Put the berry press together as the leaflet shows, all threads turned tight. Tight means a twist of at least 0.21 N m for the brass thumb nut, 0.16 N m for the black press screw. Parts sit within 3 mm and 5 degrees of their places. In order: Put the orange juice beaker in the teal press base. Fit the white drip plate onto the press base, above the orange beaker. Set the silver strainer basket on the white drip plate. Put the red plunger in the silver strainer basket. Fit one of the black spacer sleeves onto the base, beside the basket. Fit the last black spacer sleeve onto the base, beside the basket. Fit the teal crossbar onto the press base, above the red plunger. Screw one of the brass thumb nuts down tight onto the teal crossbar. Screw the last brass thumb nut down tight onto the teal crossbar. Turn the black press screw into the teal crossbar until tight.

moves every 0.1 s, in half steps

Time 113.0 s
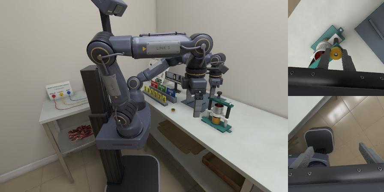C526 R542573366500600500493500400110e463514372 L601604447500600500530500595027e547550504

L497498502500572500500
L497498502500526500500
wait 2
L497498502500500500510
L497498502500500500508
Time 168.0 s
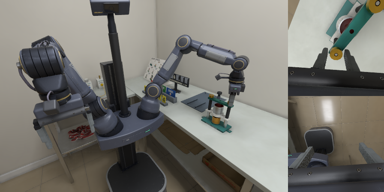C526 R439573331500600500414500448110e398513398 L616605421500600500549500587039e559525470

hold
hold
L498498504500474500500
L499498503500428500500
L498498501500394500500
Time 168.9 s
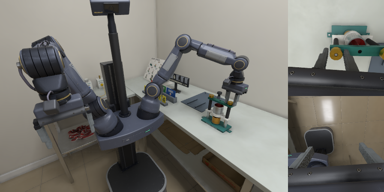C526 R439573331500600500414500448110e398513398 L616605421500600500456500590036e557523467

L498498501500382500500e498498497
L499498503502380499500
L499498503502380499500
L498498501500382500500
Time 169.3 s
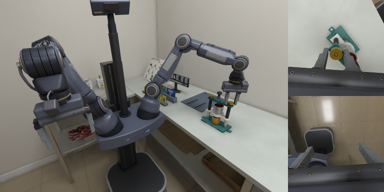C526 R439573331500600500414500448110e398513398 L616605421500600500401500516036e557523466

L498498501500380500500
L498498501500382500500
L498498501499382498500
L498498501499384498500
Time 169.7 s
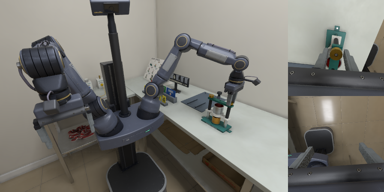C526 R439573331500600500414500448110e398513398 L616604421500600500424500435036e555522464

L497498502500382500500
L497500502500382500500
L498500501500384500500
L499498503500382500500
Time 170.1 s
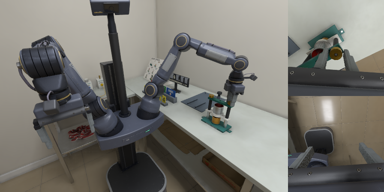C526 R439573331500600500414500448110e398513398 L616604421500600500499500400036e554521462

L499498503500382500500
L498498501500380500500
L498498501500382500500
L498498501500408500487
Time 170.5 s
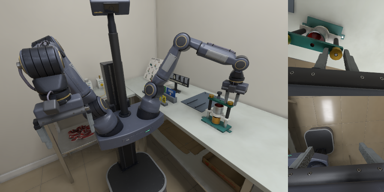C526 R439573331500600500414500448110e398513398 L616604421500600500567500426036e553520459

L498498501499452498500
L498500501499488498500
L499498503500498500500
L499498503
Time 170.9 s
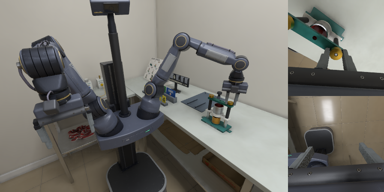C526 R439573331500600500414500448110e398513398 L616604421500600500587500451030e552520459

hold
hold
L499498503500500500493
L499498503500500500504
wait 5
L499498503500546500500
L499498503500592500500
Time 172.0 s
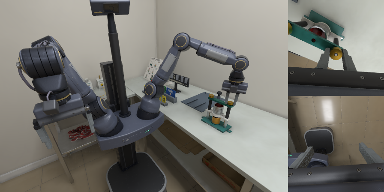C526 R439573331500600500414500448110e398513398 L616604421500600500575500433029e553520459

L499498503500612500500e509506516
L499498503500612500500
L499498503500614500500
L499498503500614500500
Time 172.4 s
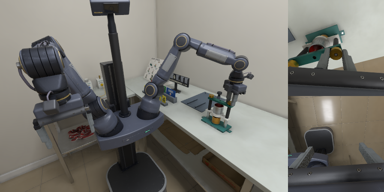C526 R439573331500600500414500448110e398513398 L616604421500600500503500400029e554521462

L499498503500616500500
L499498503500616500500
L499498503500612500500
L499498503500614500500
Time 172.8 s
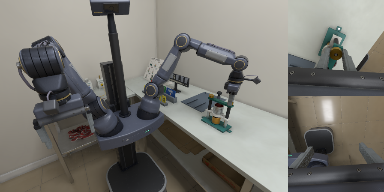C526 R439573331500600500414500448110e398513398 L616605421500600500429500430029e555522464

L499498503500614500500
L499498503500616500500
L499498503500614500500
L499498503500614500500
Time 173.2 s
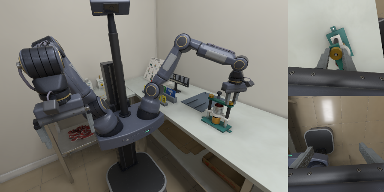C526 R439573331500600500414500448110e398513398 L616605421500600500400500506029e556522466

L499498503500614500500
L498498501500614500500
L497500499500614500500
L497500499500606500500
